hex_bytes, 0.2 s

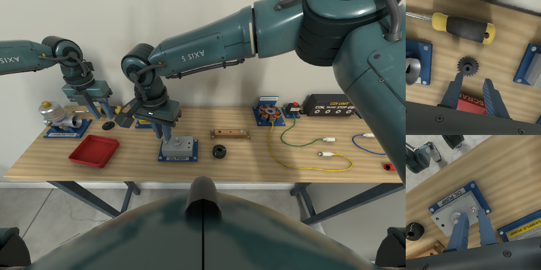R -114 355 298, 0 100 0, -95 0 31, 17. L -341 375 404, 1 100 -1, 100 -1 -1, 34. Base. Head 0 50. Camera 1335, 0 77 64, 100 0 0

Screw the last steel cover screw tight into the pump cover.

8017FF7B18007FE600D8C800800800800800800B0E800800800800800
